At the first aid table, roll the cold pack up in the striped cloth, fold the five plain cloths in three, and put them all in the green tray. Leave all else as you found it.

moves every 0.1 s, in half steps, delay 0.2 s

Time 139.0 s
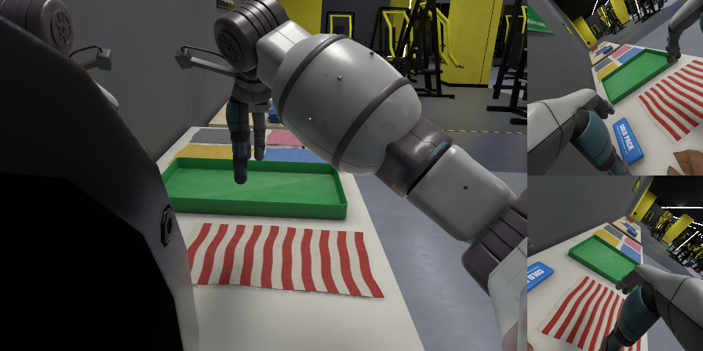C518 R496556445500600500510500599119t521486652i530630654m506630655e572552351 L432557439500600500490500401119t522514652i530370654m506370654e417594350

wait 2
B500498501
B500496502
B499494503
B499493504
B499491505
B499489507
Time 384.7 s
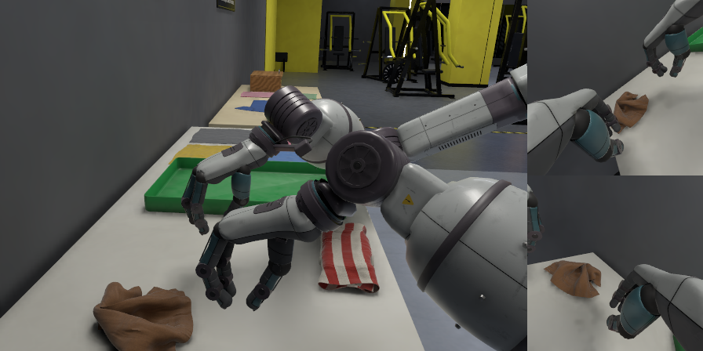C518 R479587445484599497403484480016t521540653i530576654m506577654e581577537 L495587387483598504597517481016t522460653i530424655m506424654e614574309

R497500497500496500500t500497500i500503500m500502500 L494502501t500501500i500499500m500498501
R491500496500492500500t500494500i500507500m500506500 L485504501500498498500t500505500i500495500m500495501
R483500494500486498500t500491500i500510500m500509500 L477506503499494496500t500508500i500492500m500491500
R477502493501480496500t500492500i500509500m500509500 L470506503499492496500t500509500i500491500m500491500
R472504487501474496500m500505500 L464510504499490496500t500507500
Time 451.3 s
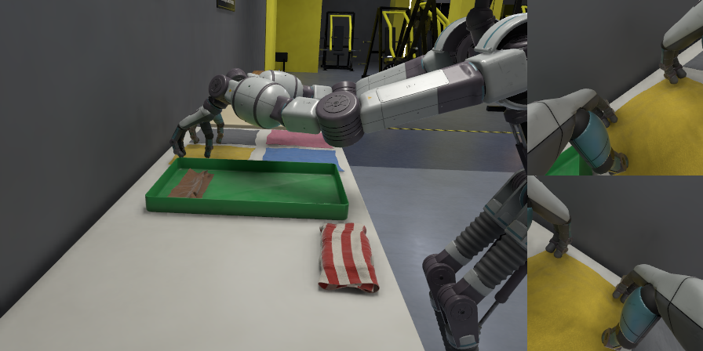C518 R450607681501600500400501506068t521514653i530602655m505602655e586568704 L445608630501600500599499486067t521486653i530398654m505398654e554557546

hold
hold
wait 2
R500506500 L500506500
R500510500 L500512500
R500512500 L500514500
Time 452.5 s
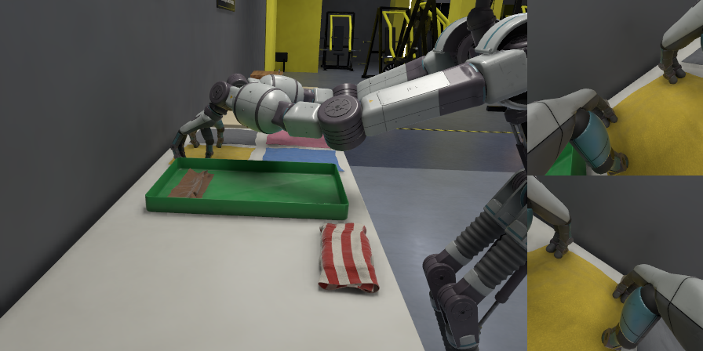C518 R450609681500600500400500506068t521514653i530602655m505602654e586570704 L445611630500600500599500486067t521485653i530398654m505398654e555559547

R500512500i500501500
Rm501501501 Lt501502500
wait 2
R500512500t500503500i500497500m500497500 L500512500t500497500i500504500m500503500
R504512501t500505500i500495500m500495500 L502510498t500495500i500505500m500505500
R506512499 L506510499i500505500
R506512501t500504500i500495500m500495500 L506510499t500495500i500505500m500505500
R506510501t500504500i500495500m500495500 L506510499t500496500i500505500m500505500
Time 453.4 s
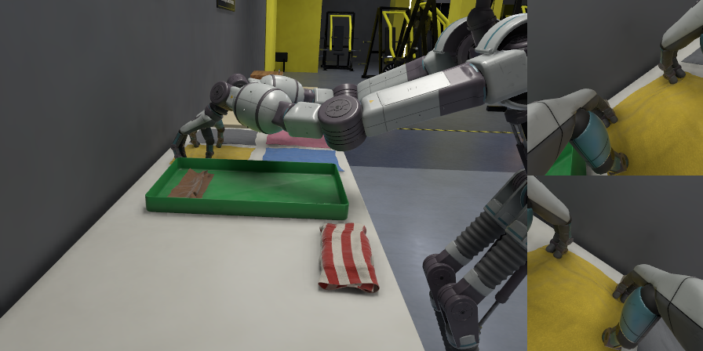C518 R450609680500600500400500506061t521518653i530599655m506599654e587570705 L446611630500600500599500486060t521483653i530403654m506402654e555560546

R508512502i500495500 L505510497t500496500i500505500
R508512500t500504500i500495500m500495500 L505510497t501496500i500505500m500504500
R508510500t500504500i500494500m500496500 L507510497t500496500i500505500m500504500
R506512499t500503500m500496500 L507510497t500496500i500504500m500504500
R506512499t500503500i500494500m500496500 L505510497t500497500i500505500m500504500
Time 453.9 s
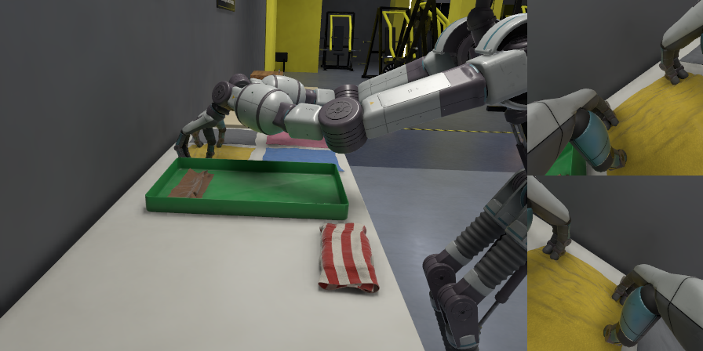C518 R452609680500600500400500506050t521523653i530594655m506593654e588571706 L447611630501600500599499486048t521477653i530409654m506407654e555561544

R508512500t500504500i500494500m500496500 L505512497t501497500i500505500m500504500
R508512500i500494500m500496500 L507512497t500497500i500505500m500504500
R508512502t500504500i500494500m500496500 L507510497t500497500i500505500m500504500
R508512502t500503500i500494500m500496500 L506512499t500497501i500505500m499504501
R508512502t500503500i500494500m500496500 L506512499t500498501i500505500m499504501
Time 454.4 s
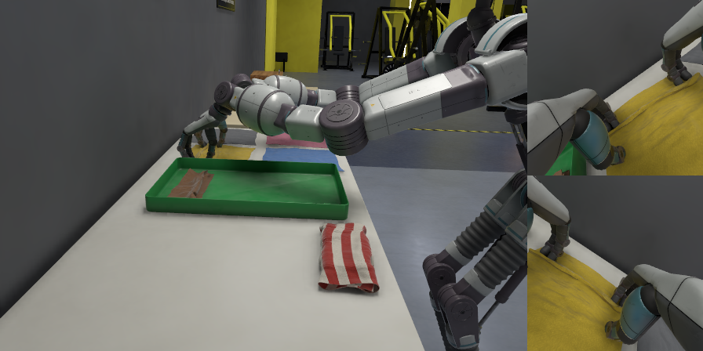C518 R454609680500600500400500506036t521530653i530586655m506586654e590572707 L449611629500600500599500486034t521470653i530416655m506414654e556562543

R508512500t500504500i500494499m500496500 L507512497t500497500i500505500m500504500
R506512501i500494499m500496500 L507512497t500497500i500505500m500505500
R506512501t500504500i500495500m500496500 L507510497t500497500i500505500m500505500
R506512501t500503500i500496500m500496500 L507510497i500506499m500505500
R508512500t500503500i500496500m500496500 L507512497t500497501i500506500m500505500
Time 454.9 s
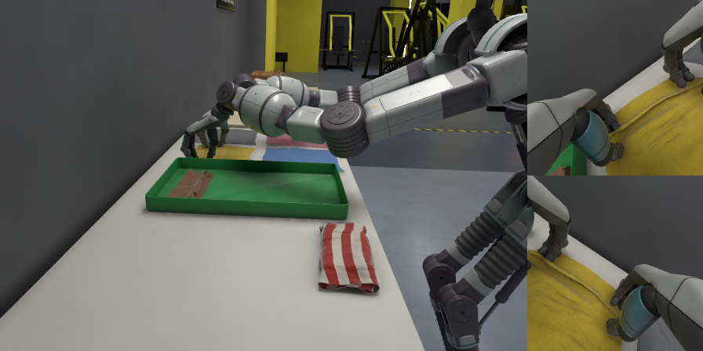C518 R456609680500600500400500506023t522535653i530578654m506580654e591572708 L451611629500600500599500486021t521464653i530423655m506421654e556563541

Rt500503500i500495500m500496500 L505512497t500498501i500505500m500505500
Rt500503500m500496500 Lt500498500i500504500m500504500
Rt500503500i500496500m500496500 Lt500497500i500506500m500505500
Rt500504500i500495500m500496500 Lt500497500i500505500m500505500
Rm500496500 Li500506500
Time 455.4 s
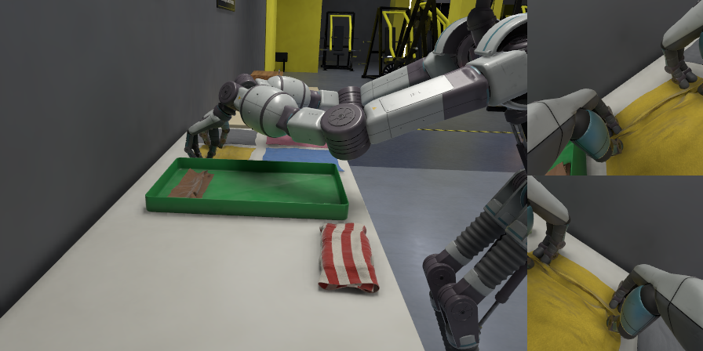C518 R457609680500600500400500506014t522540653i530572654m506574654e592573709 L452611629501600500599500486009t521459653i530430655m506428654e556564540

Rt500504500i500495500m500496500 Lt500496500i500507499m500505500
Rt499504500i500495500m500496500 L498512498t500495500m500505500
Rt499505500i500495500m500496500 Lt500497500m500505500
Rt499506500i500494499m500495500 Lt500500499i500503499m500505500
Rt500504500i500494499m500495500 Lt501494498i499506498m500501499
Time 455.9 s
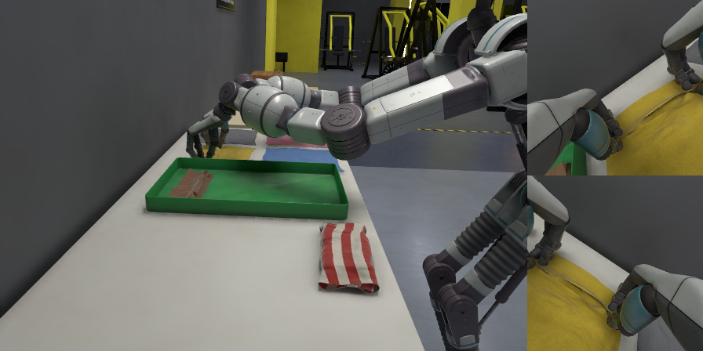C518 R457609680500600500400500506004t522543654i530566655m506568655e592573709 L452610629501600500599499486000t521456654i530436655m506435655e556563540

Rt500502499m500494500 Lt501487496i499510496m500502498
Rt500505498i500497499m500499499 Lt502480494i499513495m500504497
Rt500510497i500495498m500498498 Lt502480494i499514495
Rt501517496i499492497m500497498
Rt501524493i499489495m500494497
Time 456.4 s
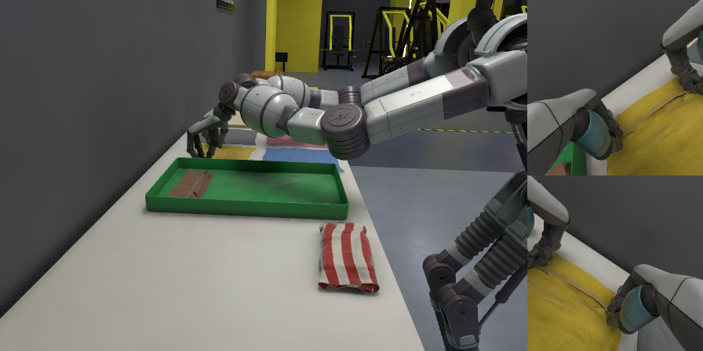C518 R457609680500600500400500506000t522543654i530561654m506565654e592573709 L452611629500600500599500486000t521455653i530437655m505438653e556564540

R500514502
Ri499488495
Lt503481493
hold
L498510498
R500510502 L498508498t503481494
R500504502 L498504498
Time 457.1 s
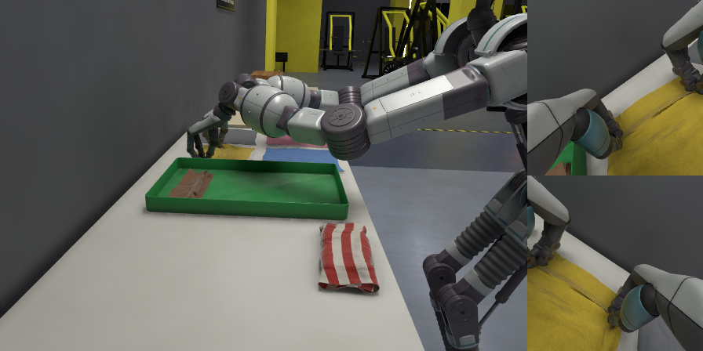C518 R457609680501600499400501506000t521546654i529562654m506561652e592573709 L452610629500600500599500486000t521454653i530437655m505438653e556564540

R500498502 L500496498
R502490502 L500488498
R504480501 L502480498
R504474499t503521493 L504474499m501504499
R504472499 L506474499
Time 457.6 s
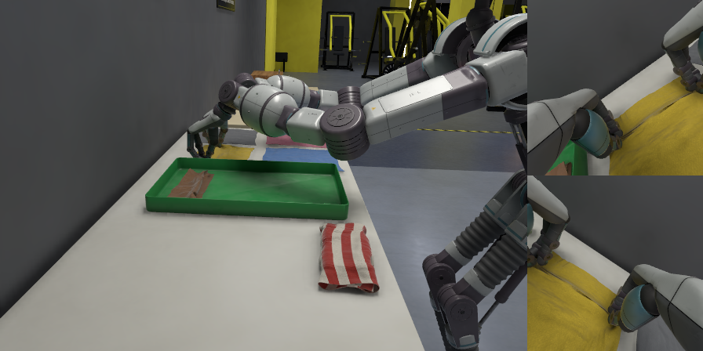C518 R457608680501600500400501506000t521546654i529561654m506561652e592572710 L452609629501600500599499487000t521454653i530437655m505438653e556563539

R506476499 L506476499i499514494
R504478499 L504478499t502481494
R504482501 L504480499
R502486500 L502486498i498515494m500504498
R502492500 L502492500t502482494
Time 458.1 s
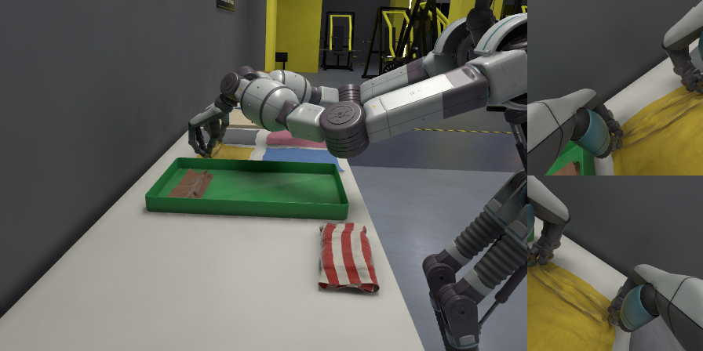C518 R459601680501600500400501506000t521547654i529561654m506561652e592570711 L454602629501600500599499486000t521453653i531436655m506438654e555561538

hold
L500500500
hold
hold
hold
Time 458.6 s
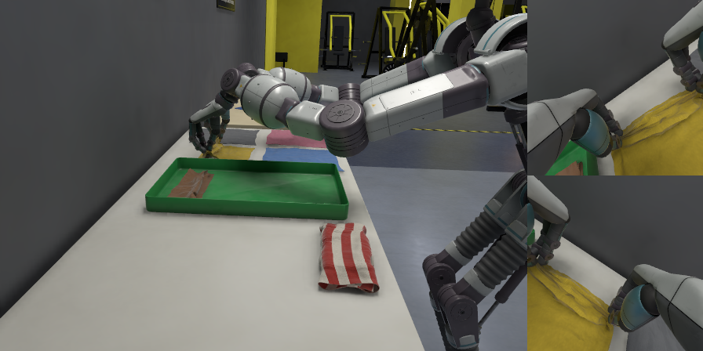C518 R459600680501600500400501506000t521547654i529561654m506561652e592570711 L454601629501600500599499486000t521453653i531436655m506439654e555561538

R504490499 L504492499
R508478500 L511480498
R515462499500500502500 L517464498
R521454499 L521452497e493482484
R527444498 L528442496498498500500e492478480
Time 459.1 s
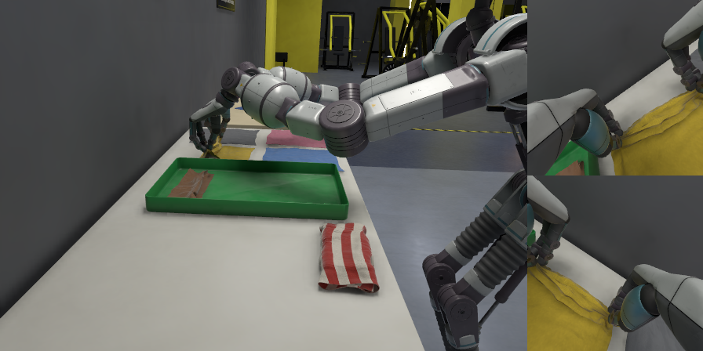C518 R460597680501600500400501506000t521547654i529561654m506561652e592569713 L455598629501600500599499486000t521453653i531436655m506439654e555560536

R530436497 L531436497e494480482
R534436495 L536436496500500500500e494484480
R536432496500500500500 L536434494
R540434495 L540436495
R540434495e509476525 L540434495
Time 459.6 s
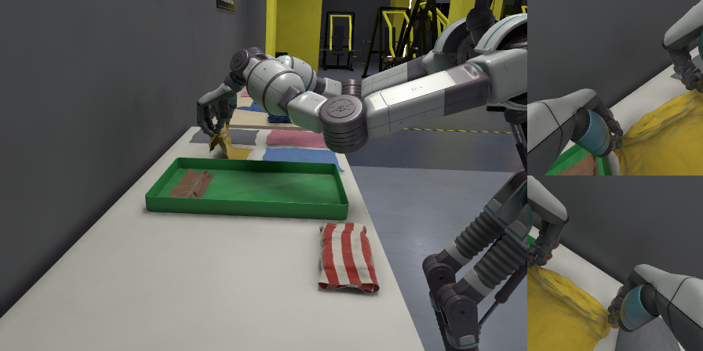C518 R467581679500600500400500506000t521547654i529561654m506561652e594565718 L463582627500600500599500487000t521453653i531436655m506439654e553556531

R538438494 L538434494
R536436494 L534436493
R532432487 L531434489
R527426482 L527426480e491464484
R523426470 L526422469e491458475
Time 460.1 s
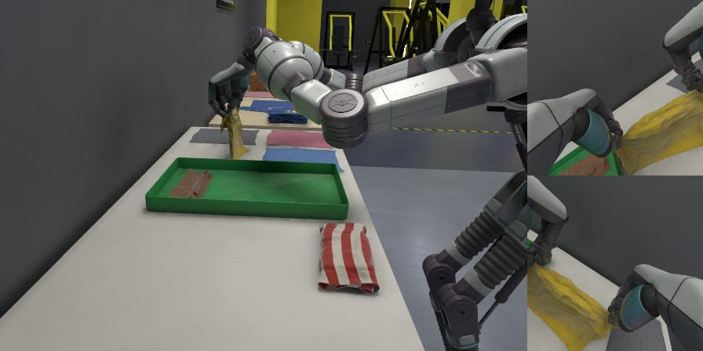C518 R477564677499600500400499506000t521547654i529561654m506561652e596560723 L473566626500600500599500487000t521453653i531436655m506439654e552551527

R521428462 L523428462
R519446455 L519448455
R515462452 L515464454
R509482451 L510482449
R506492446 L508492446
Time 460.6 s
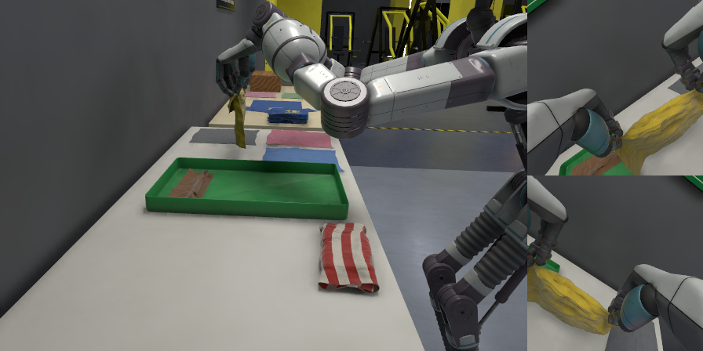C518 R483547668499600500400499506000t521547654i529561654m506561652e590554720 L479549617500600500599500487000t521453653i531436655m506439654e551544519

R506496438 L504498437
R505498431 L503498431
R503498425e473496465 L503498425
R504498421 L504498421
R502496418 L500498418e521500435
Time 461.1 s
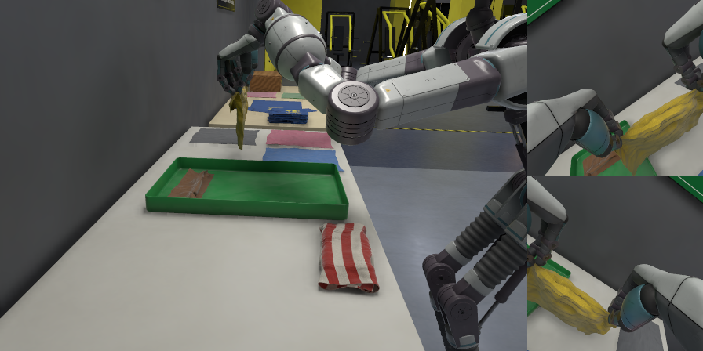C518 R485546651500600500400500506000t521547654i529561654m506561652e584554712 L480547599500600500599500487000t521453653i531436655m506439654e555546506

R501500416 L501500416e523500434
R499500416 L499498416
R499498416 L499496416
R500498418 L500500418
R500498420 L500500420
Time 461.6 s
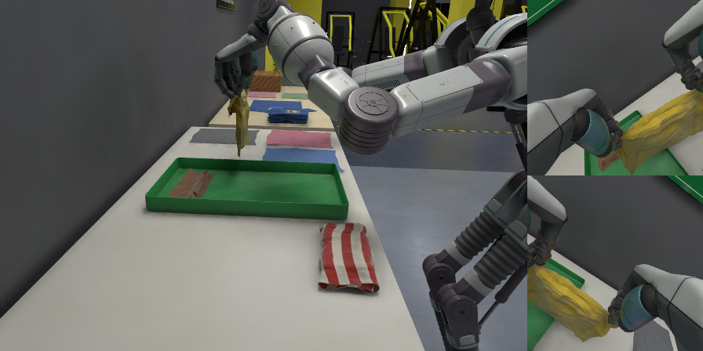C518 R485545629500600500400500506000t521547654i529561654m506561652e575554699 L480546578500600500599500487000t521453653i531436655m506439654e561547490

R501502422 L499502422
R501504424e476494453 L499502424e531496446
R500508426 L501506424
R500510426 L500512426
R500514426 L500518426
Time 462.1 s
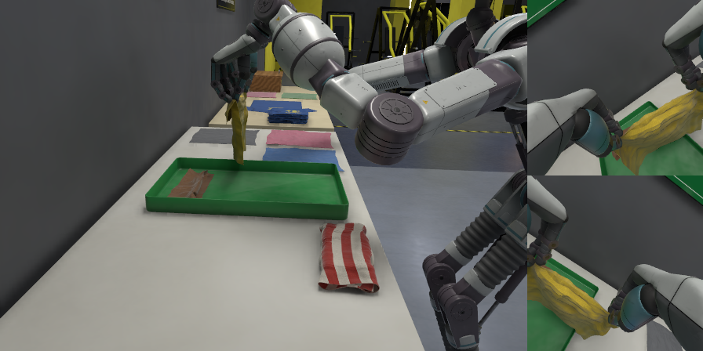C518 R484546609500600500400500506000t521547654i529561654m506561652e569552686 L480546558500600500599500487000t521453653i531436655m506439654e569547475

R498518428 L498518428
R499520434 L499518434
R499518442 L499516442
R500514457 L499512459
R500508471e495498485 L500510471
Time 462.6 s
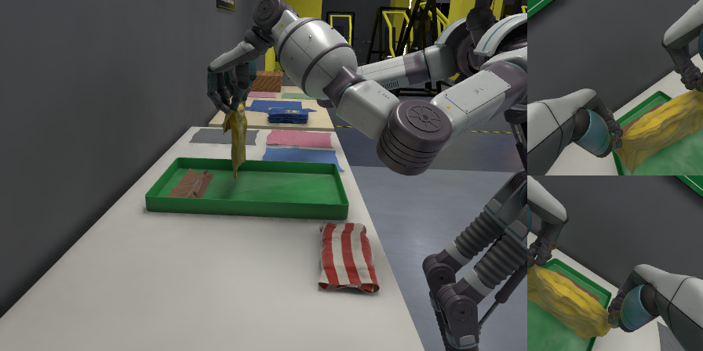C518 R484550591500600500400500506000t521547654i529561654m506561652e565554673 L480551540501600500599500487000t521453653i531436655m506439654e578550464

R501504486 L499504485
hold
hold
hold
hold
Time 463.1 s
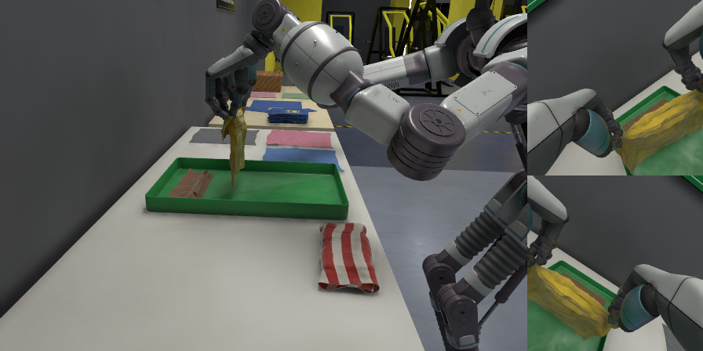C518 R484551587500600500400500506000t521547654i529561654m506561652e564554671 L480552536501600500599499487000t521453653i531436655m506439654e580550462

hold
hold
hold
R500502500 L502506500
R500506500 L502512500
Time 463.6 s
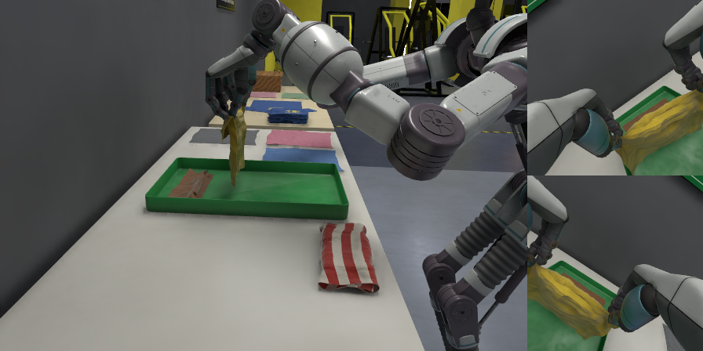C518 R484551587500600500400500506000t521547654i529561654m506561652e564554671 L480552536501600500599499487000t521453653i531436655m506439654e580550462

R500512500 L500520500
R500514502500498500500 L500524502e508504494
R500516502 L502530502500500502500
R500518502 L502532502
R502518500 L502534502
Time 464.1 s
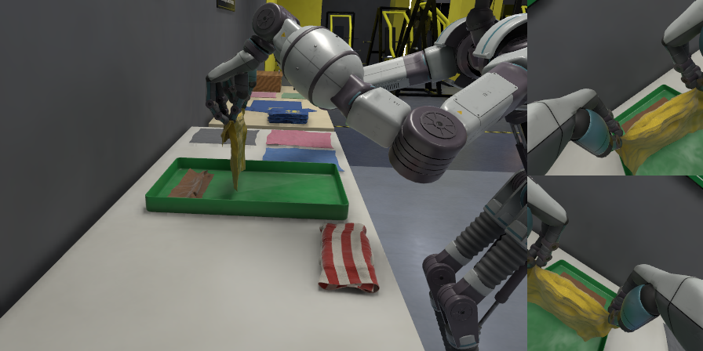C518 R484554588500600500400500505000t521547654i529561654m506561652e565555671 L480557536500600500599500487000t521453653i531436655m506439654e581551461

R502516500 L500528500
R500512500 L500522500
R500510502 L500514500
hold
hold
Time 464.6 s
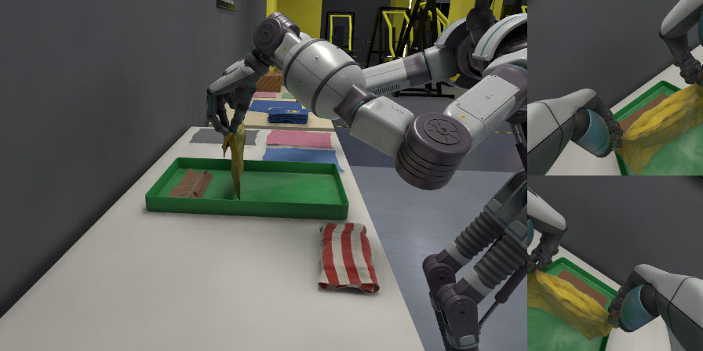C518 R484558588500600500400500505000t521547654i529561654m506561652e566558672 L480564537500600500599500487000t521453653i531436655m506439654e583554460

L500500500
hold
hold
R496504499 L496502501
R492506500 L491504502
